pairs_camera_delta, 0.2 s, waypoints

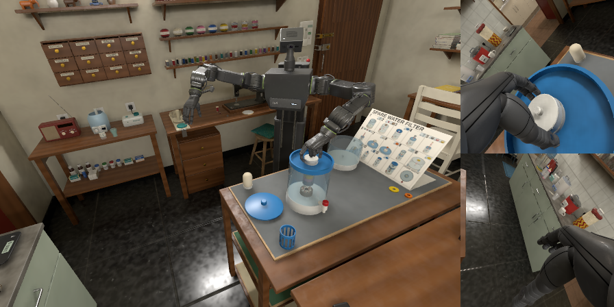R -177 -175 1163, 6 86 51, -39 49 -78, 81, tips 13 -10 103, 18 89 104, 3 90 105, -11 90 102, -24 88 86. L 349 17 988, 9 85 52, 98 -16 9, 65, tips 13 1 104, 20 -76 105, 5 -76 105, -8 -34 49, -18 -33 45. Base. Camera 1570, -7 -85 -52

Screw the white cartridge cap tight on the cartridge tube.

R: position x=+0 y=+0 z=+0 | L: position x=-1 y=-1 z=+1 rotation rx=-2.3 ry=-27.3 rz=-15.2 grip=-1 thumb thumb_x=+0 thumb_y=-2 thumb_z=+0 index index_x=+0 index_y=-1 index_z=+0 middle middle_x=+0 middle_y=-1 middle_z=+0 ring ring_x=+0 ring_y=+0 ring_z=+3 little little_x=+1 little_y=+0 little_z=+3 | base forward=+0 left=+0 turn_left=+0.0
